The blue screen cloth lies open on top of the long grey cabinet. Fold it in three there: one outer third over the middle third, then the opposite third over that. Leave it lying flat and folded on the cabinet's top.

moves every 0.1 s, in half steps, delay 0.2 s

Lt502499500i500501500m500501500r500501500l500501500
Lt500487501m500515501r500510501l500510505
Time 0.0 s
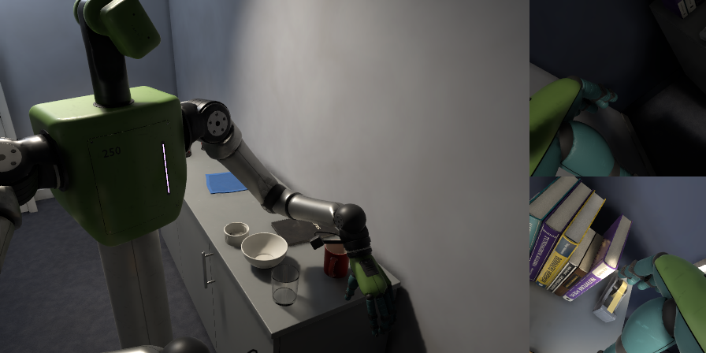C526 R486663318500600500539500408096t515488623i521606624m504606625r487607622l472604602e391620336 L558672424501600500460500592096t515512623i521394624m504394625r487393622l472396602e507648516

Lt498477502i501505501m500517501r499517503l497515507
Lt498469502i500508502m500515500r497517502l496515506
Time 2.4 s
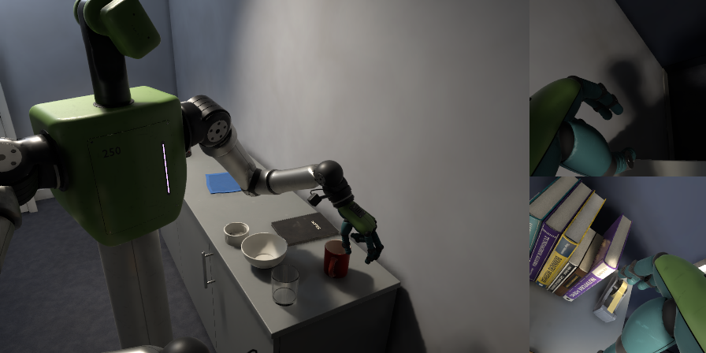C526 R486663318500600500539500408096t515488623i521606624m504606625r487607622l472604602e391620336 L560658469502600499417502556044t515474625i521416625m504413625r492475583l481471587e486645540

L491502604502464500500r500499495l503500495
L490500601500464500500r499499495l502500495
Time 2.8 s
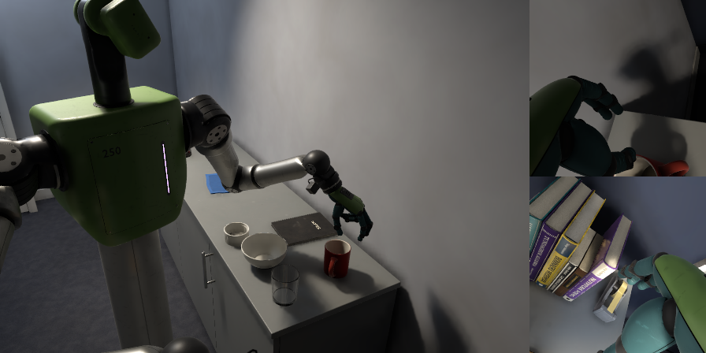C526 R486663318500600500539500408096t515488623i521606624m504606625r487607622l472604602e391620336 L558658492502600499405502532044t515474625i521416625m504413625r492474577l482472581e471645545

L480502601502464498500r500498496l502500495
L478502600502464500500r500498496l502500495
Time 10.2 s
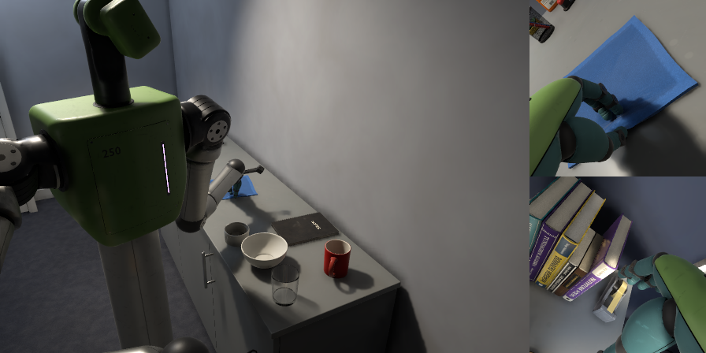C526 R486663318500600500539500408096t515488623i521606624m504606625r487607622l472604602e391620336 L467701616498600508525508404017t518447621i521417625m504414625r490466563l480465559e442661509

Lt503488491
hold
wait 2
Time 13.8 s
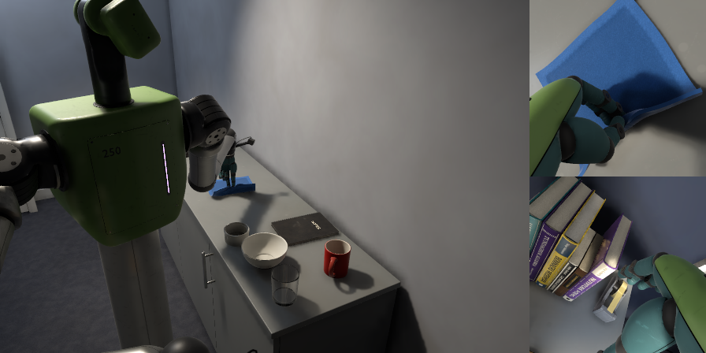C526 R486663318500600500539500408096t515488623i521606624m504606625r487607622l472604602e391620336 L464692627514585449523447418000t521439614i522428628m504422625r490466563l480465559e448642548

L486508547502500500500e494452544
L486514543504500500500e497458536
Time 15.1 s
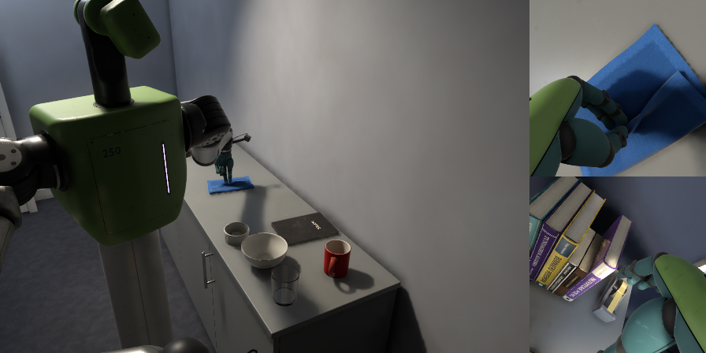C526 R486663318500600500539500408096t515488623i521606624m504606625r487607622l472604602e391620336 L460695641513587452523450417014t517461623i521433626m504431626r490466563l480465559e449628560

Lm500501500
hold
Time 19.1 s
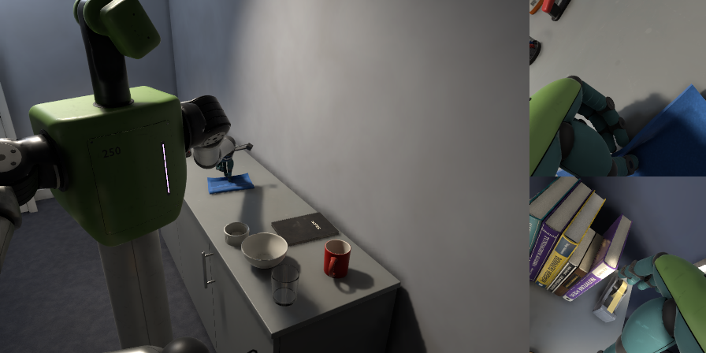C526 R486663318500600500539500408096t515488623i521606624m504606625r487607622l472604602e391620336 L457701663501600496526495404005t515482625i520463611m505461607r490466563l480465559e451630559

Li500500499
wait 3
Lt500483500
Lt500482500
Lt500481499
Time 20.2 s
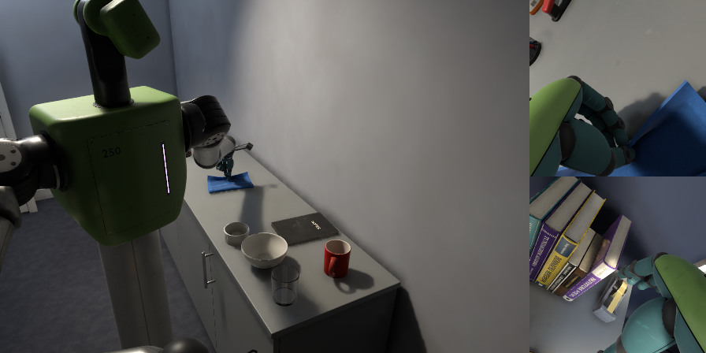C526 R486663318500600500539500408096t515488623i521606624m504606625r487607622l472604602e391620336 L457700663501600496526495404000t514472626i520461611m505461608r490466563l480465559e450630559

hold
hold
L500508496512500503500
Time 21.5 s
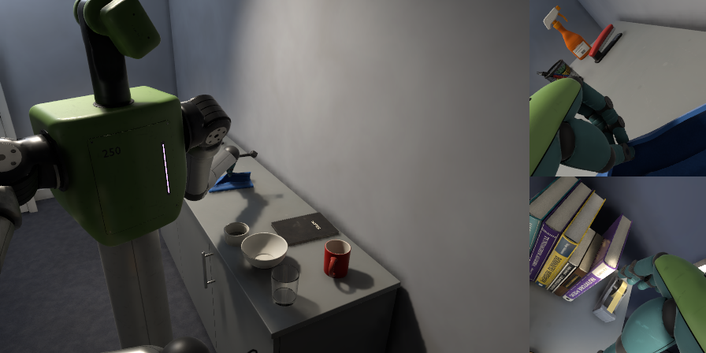C526 R486663318500600500539500408096t515488623i521606624m504606625r487607622l472604602e391620336 L459689655492594532522533408000t514470626i520460612m505461608r490466563l480465559e442649537

L515500441504500500500
L514516451506500502500
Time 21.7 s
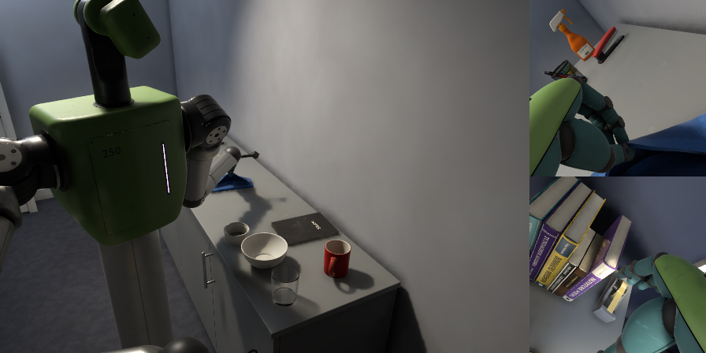C526 R486663318500600500539500408096t515488623i521606624m504606625r487607622l472604602e391620336 L461687647492594534522535409000t514470626i520460612m505461608r490466563l480465559e440653528

L511530463508500503500
L506536474510500503500
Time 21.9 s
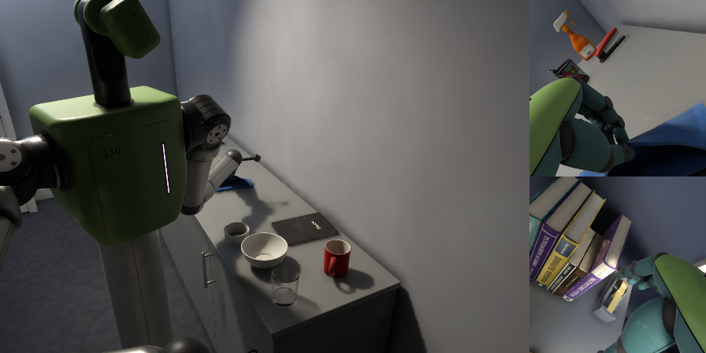C526 R486663318500600500539500408096t515488623i521606624m504606625r487607622l472604602e391620336 L462689641491593536522537410000t514470626i520460612m505461608r490466563l480465559e440656522

L503530486508500501500
L502518494504500500500
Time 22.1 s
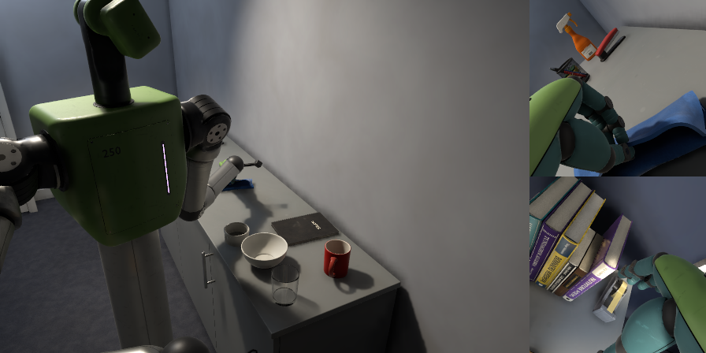C526 R486663318500600500539500408096t515488623i521606624m504606625r487607622l472604602e391620336 L463692638490591539522541411000t514470626i520460612m505461608r490466563l480465559e441658518

hold
L500502500
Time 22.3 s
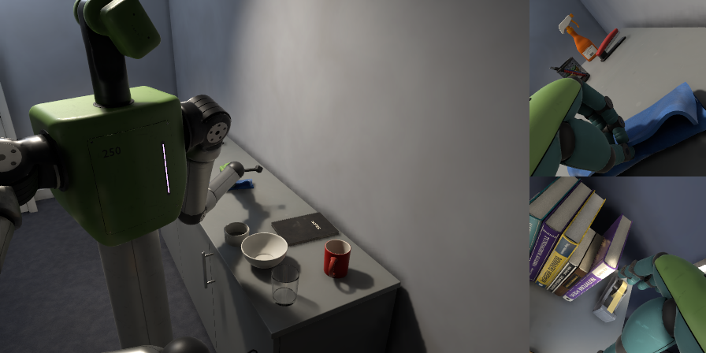C526 R486663318500600500539500408096t515488623i521606624m504606625r487607622l472604602e391620336 L463695638490591541522542412000t514470626i520459612m505461608r490466563l480465559e442659516

hold
hold
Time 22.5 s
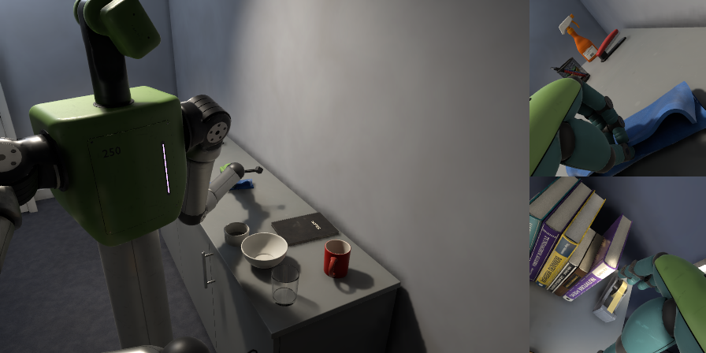C526 R486663318500600500539500408096t515488623i521606624m504606625r487607622l472604602e391620336 L463695638490591541522542412000t514470626i520459612m505461608r490466563l480465559e442659516

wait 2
Lt501508498i500491507m499488510
Lt501516499
Lt501517498i500491506m499487509
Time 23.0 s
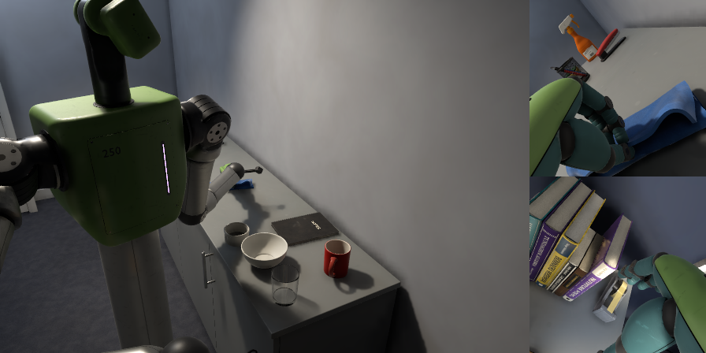C526 R486663318500600500539500408096t515488623i521606624m504606625r487607622l472604602e391620336 L463695638490591541522542412000t514470626i520459613m505459610r490466563l480465559e442659516

Li501493504m500491506
Li501495504m500494505
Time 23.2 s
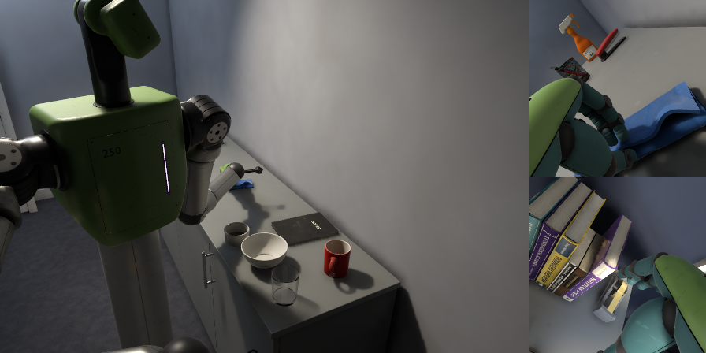C526 R486663318500600500539500408096t515488623i521606624m504606625r487607622l472604602e391620336 L463695638490591541522542412017t515482625i520451619m504449617r490466563l480465559e442659516

Li500496503m500496504
Li500496503m500497504
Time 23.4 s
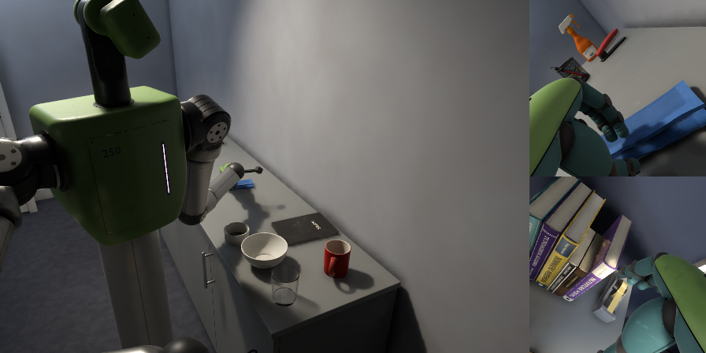C526 R486663318500600500539500408096t515488623i521606624m504606625r487607622l472604602e391620336 L463695638490591541522542412026t515487624i521447621m504444621r490466563l480465559e442659516

Li500495503m500497503
hold
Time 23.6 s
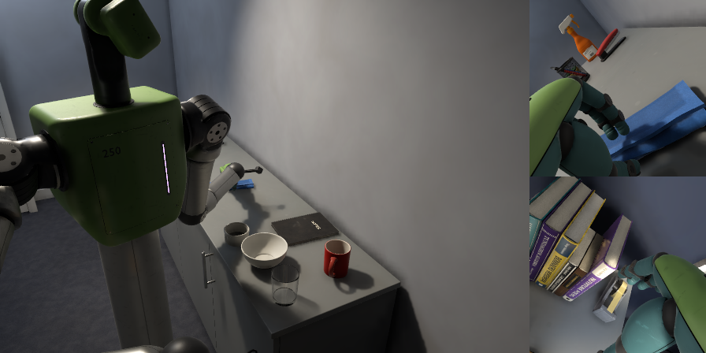C526 R486663318500600500539500408096t515488623i521606624m504606625r487607622l472604602e391620336 L463695638490591541522542412028t515487624i521445623m504442623r490466563l480465559e442659516

Li500497501
Lt500499500
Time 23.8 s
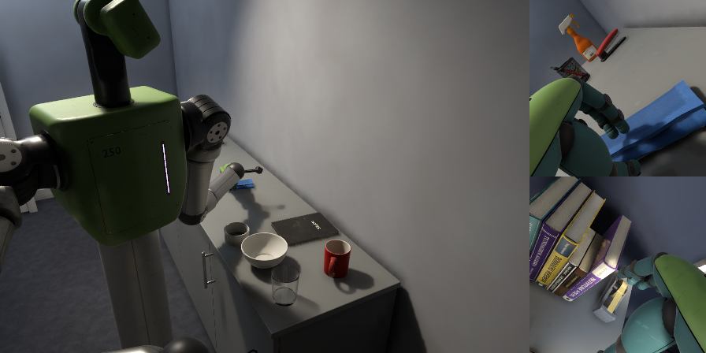C526 R486663318500600500539500408096t515488623i521606624m504606625r487607622l472604602e391620336 L463695638490591541522542412031t515487624i521441625m504441625r490466563l480465559e442659516

hold
L498498500
L490484499498500500500
L480470500496500500500
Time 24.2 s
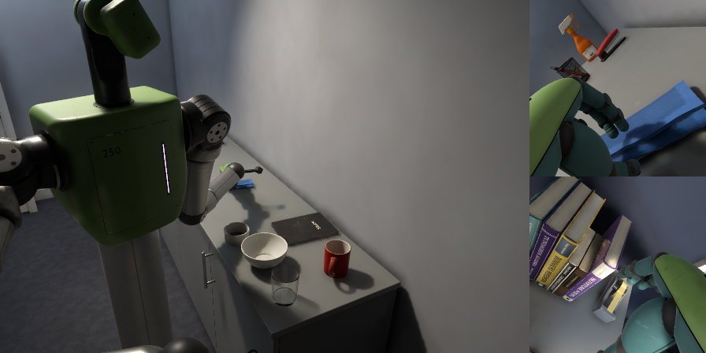C526 R486663318500600500539500408096t515488623i521606624m504606625r487607622l472604602e391620336 L463695638490591541522542412031t515487624i521440625m504441625r490466563l480465559e442659516

L466474503496500500500e482494501
L452486504496500500500e488498495
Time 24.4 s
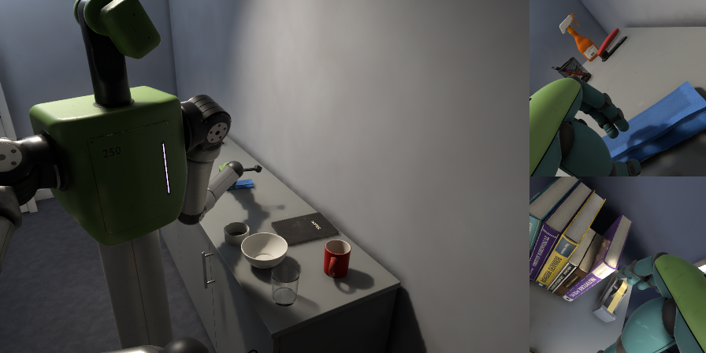C526 R486663318500600500539500408096t515488623i521606624m504606625r487607622l472604602e391620336 L461691638490591540522541411031t515486624i521440625m504441625r490466563l480465559e440658516

L448496502496500498500e493500493
L450500504496500498500e499502494
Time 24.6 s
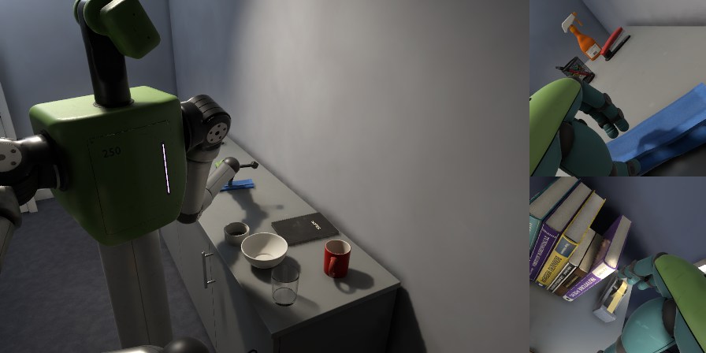C526 R486663318500600500539500408096t515488623i521606624m504606625r487607622l472604602e391620336 L456690638490592538522540411031t515486624i521440625m504440625r490466563l480465559e438658516

L459506505e508504497
L472510504e514504497
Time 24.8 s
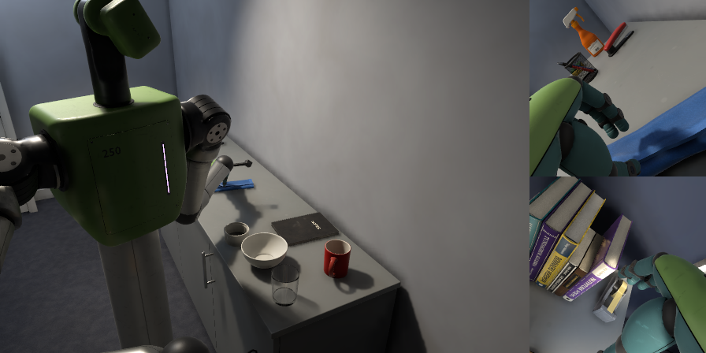C526 R486663318500600500539500408096t515488623i521606624m504606625r487607622l472604602e391620336 L451690638491592537522538410031t515486624i521440625m504440625r490466563l480465559e438658516

L486508501e510504499
Le504502500
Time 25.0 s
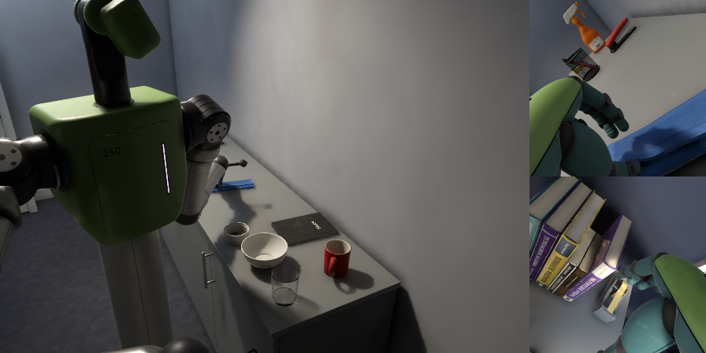C526 R486663318500600500539500408096t515488623i521606624m504606625r487607622l472604602e391620336 L447691639491593537522538410031t515486624i521440625m504440625r490466563l480465559e439658515

hold
L500500500
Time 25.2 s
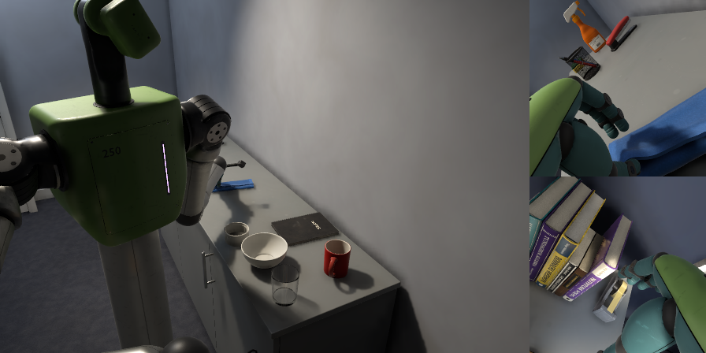C526 R486663318500600500539500408096t515488623i521606624m504606625r487607622l472604602e391620336 L446691639491593537522538410031t515486624i521440625m504440625r490466563l480465559e440658515

hold
L498506498502500500500e513506493
L498512498506500502500e521510486
L498510500510500503500
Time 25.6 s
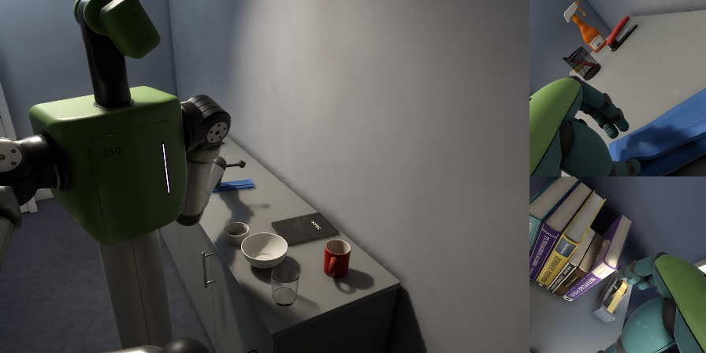C526 R486663318500600500539500408096t515488623i521606624m504606625r487607622l472604602e391620336 L446691639491592537522538410031t515486624i521440625m504440625r490466563l480465559e441659514

L496504504510500503500
L495502510
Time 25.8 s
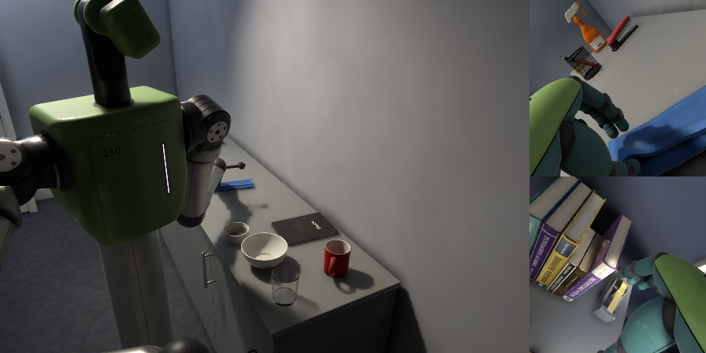C526 R486663318500600500539500408096t515488623i521606624m504606625r487607622l472604602e391620336 L446693638490591539522541411031t515486624i521440625m504440625r490466563l480465559e443660513

L497502516
L495500518
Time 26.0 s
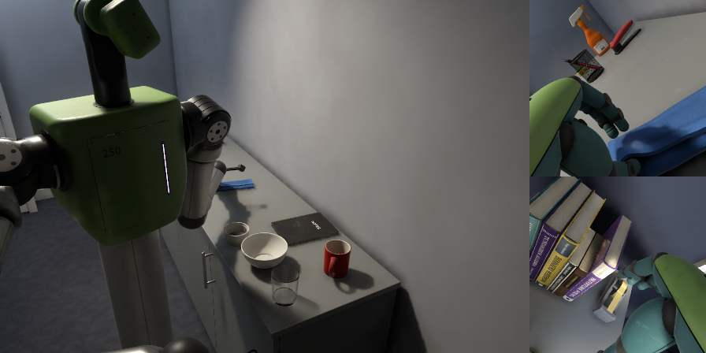C526 R486663318500600500539500408096t515488623i521606624m504606625r487607622l472604602e391620336 L445693639489590542521544413031t515486624i521440625m504440625r490466563l480465559e443660513

L493498515
L489496507
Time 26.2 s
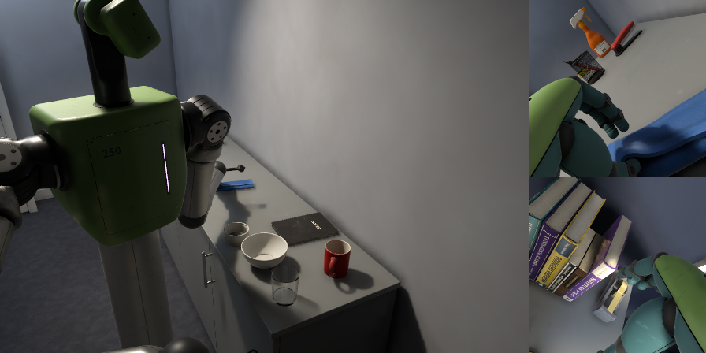C526 R486663318500600500539500408096t515488623i521606624m504606625r487607622l472604602e391620336 L445693641489590542521544413031t515486624i521440625m504440625r490466563l480465559e443659515

L486492499
L481492490498500500500
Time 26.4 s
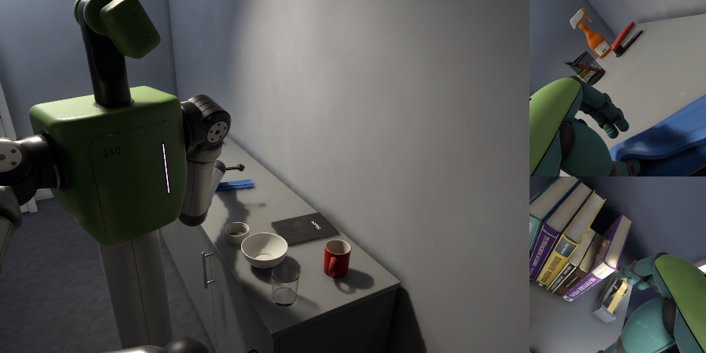C526 R486663318500600500539500408096t515488623i521606624m504606625r487607622l472604602e391620336 L444693643489590542521544413031t515486624i521440625m504440625r490466563l480465559e442659516

L477494486496500500500e491502489
L475496482496500498500e501504484
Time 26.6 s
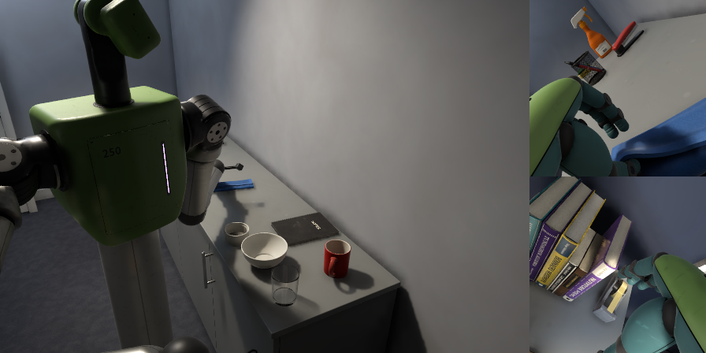C526 R486663318500600500539500408096t515488623i521606624m504606625r487607622l472604602e391620336 L442692642489590542521544413031t515486624i521440625m504440625r490466563l480465559e440659515

L476496480496500498500e503506482
L476494478494500500500e503506484
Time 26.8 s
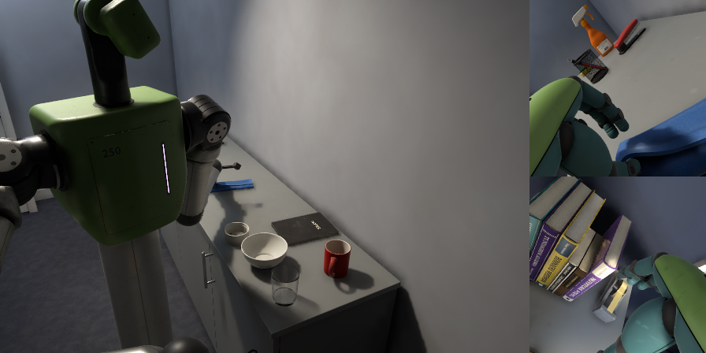C526 R486663318500600500539500408096t515488623i521606624m504606625r487607622l472604602e391620336 L440691640490591541522542412031t515486624i521440625m504440625r490466563l480465559e440659513

L482494480492500499500e505504488
L489496487e502502494
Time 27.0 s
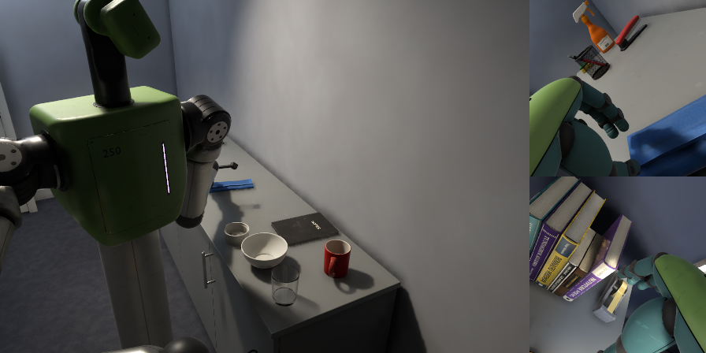C526 R486663318500600500539500408096t515488623i521606624m504606625r487607622l472604602e391620336 L437691638490591539522541411031t515486624i521440625m504440625r490466563l480465559e441660511

Le502500498
L498500500
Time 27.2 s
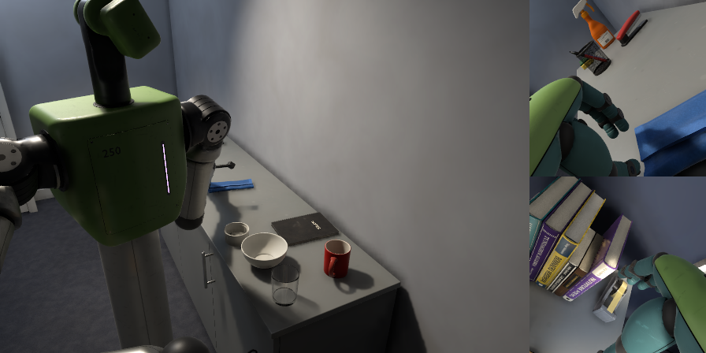C526 R486663318500600500539500408096t515488623i521606624m504606625r487607622l472604602e391620336 L435690636491593537522538410031t515486624i521440625m504440625r490466563l480465559e441660511

hold
L502500502498500498500
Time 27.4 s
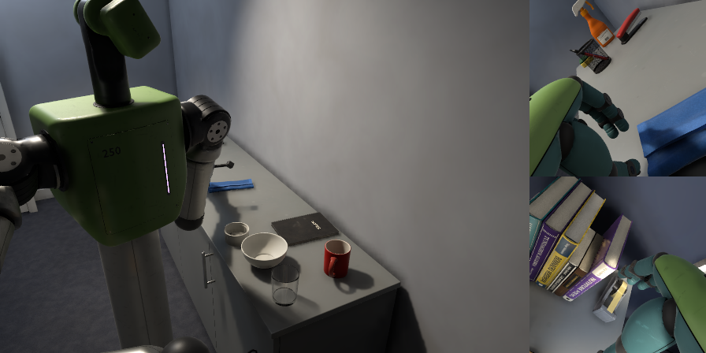C526 R486663318500600500539500408096t515488623i521606624m504606625r487607622l472604602e391620336 L435690635491593537522538410031t515486624i521440625m504440625r490466563l480465559e441660510

L509500509488500497500
L517500517478500496500
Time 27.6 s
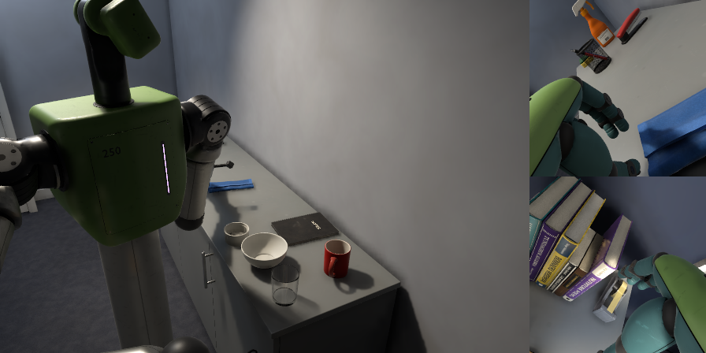C526 R486663318500600500539500408096t515488623i521606624m504606625r487607622l472604602e391620336 L435690635491593537522538410031t515486624i521440625m504440625r490466563l480465559e441660511

L520500524472500494500
L522500526471500492500
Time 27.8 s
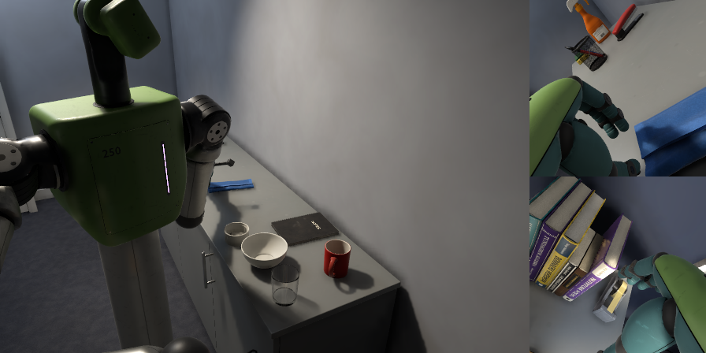C526 R486663318500600500539500408096t515488623i521606624m504606625r487607622l472604602e391620336 L436690637492595531522532408031t515486624i521440625m504440625r490466563l480465559e441659513

L524500526468500493500
L526500526466500493500
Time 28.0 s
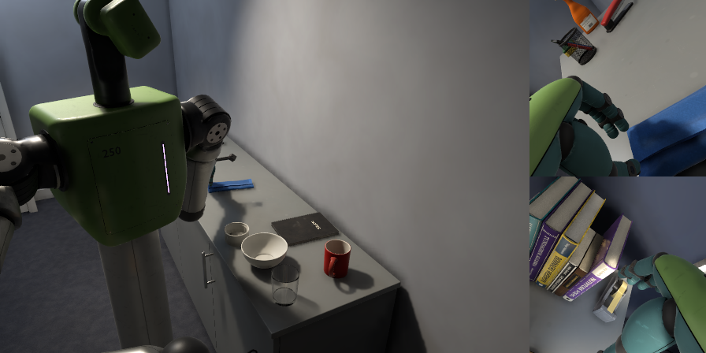C526 R486663318500600500539500408096t515488623i521606624m504606625r487607622l472604602e391620336 L439691639496598518523519405031t515486624i521440625m504440625r490466563l480465559e441656522

L524500526468500493500
L522502524469498491500
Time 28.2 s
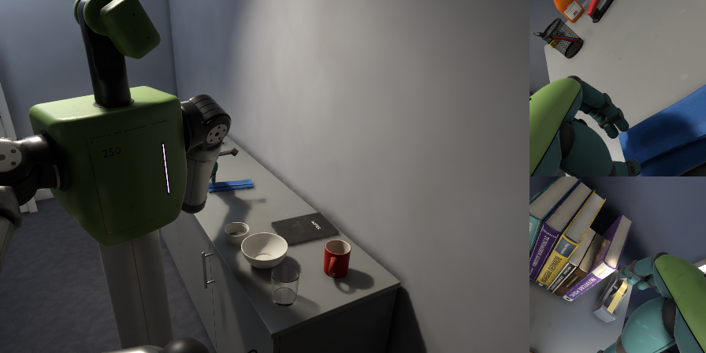C526 R486663318500600500539500408096t515488623i521606624m504606625r487607622l472604602e391620336 L442691642498600505524506403031t515486624i521440625m504440625r490466563l480465559e442652531

L522504524469498491500
L520506520470500494500e498446568
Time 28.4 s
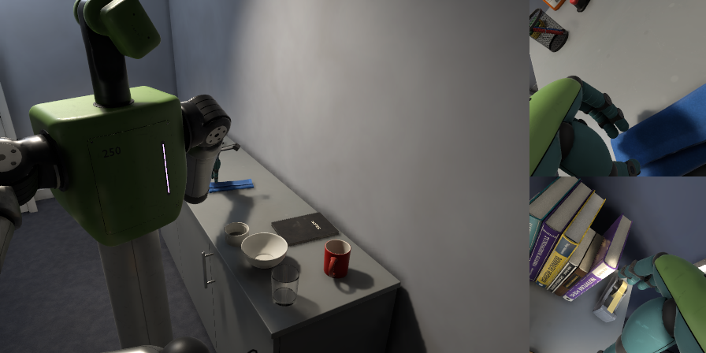C526 R486663318500600500539500408096t515488623i521606624m504606625r487607622l472604602e391620336 L445691644502600494524493403031t515486624i521440625m504440625r490466563l480465559e443648539

L519512516476500496500e491448557
L515520509480500496500e496456544
